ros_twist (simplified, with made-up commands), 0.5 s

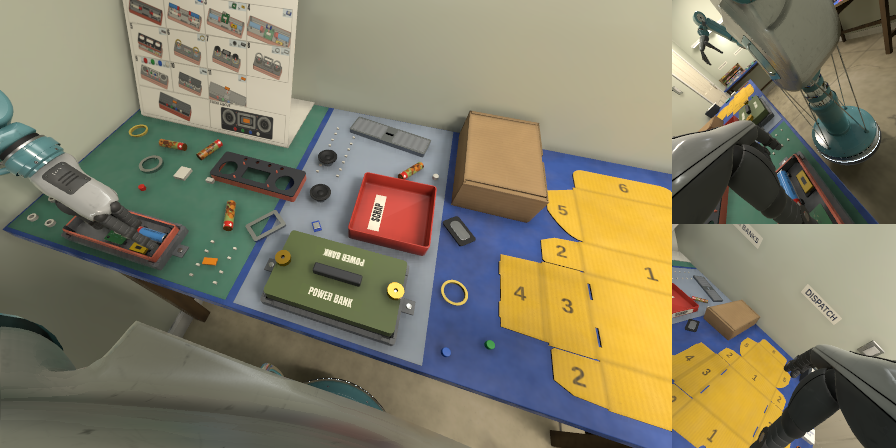R 314 -453 313, 0 0 -100, 100 0 0, 96, tips 15 -12 123, 21 106 124, 4 106 125. L 277 441 63, -4 -1 -100, 5 100 -1, 71, tips 15 12 123, 15 -105 124, 7 -43 74. Base. Head 18 57. Camera 158 22 470, 52 17 -84, 31 -95 0

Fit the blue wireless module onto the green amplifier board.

right_twist: {linear: {x: 0.000, y: 0.000, z: 0.000}, angular: {x: 0.00, y: 0.00, z: 0.00}}
right_gripper: {position: 0.096}
right_thumb: {thumb_x: 0.000, thumb_y: 0.000, thumb_z: 0.000}
right_index: {index_x: 0.000, index_y: 0.000, index_z: 0.000}
right_middle: {middle_x: 0.000, middle_y: 0.000, middle_z: 0.000}
left_twist: {linear: {x: 0.037, y: -0.021, z: 0.024}, angular: {x: 0.00, y: 0.00, z: 0.19}}
left_gripper: {position: 0.052}
left_thumb: {thumb_x: 0.000, thumb_y: -0.031, thumb_z: -0.001}
left_index: {index_x: 0.000, index_y: 0.023, index_z: 0.002}
left_middle: {middle_x: 0.000, middle_y: 0.000, middle_z: 0.000}
cmd_vel: {linear: {x: 0.000, y: 0.000}, angular: {z: 0.000}}
head: {pan: 0.00, tilt: 0.00}
